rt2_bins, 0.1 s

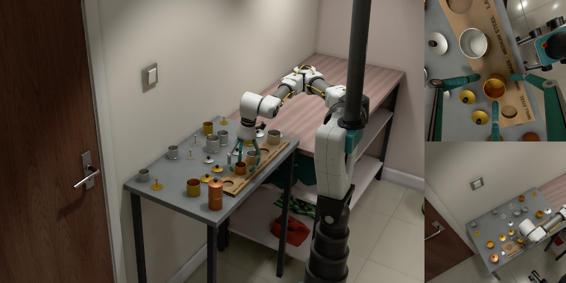R 431 -99 47, 11 1 -99, -57 82 -5, 73, tips 0 -43 199, 37 21 200, -37 22 200. Base. Camera -365 1523 1223, 43 -75 -51, -87 -50 0

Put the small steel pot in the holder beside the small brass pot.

0 136 134 140 128 126 130 148 128 128 128 128 128 128 128 128 128 128 128 128
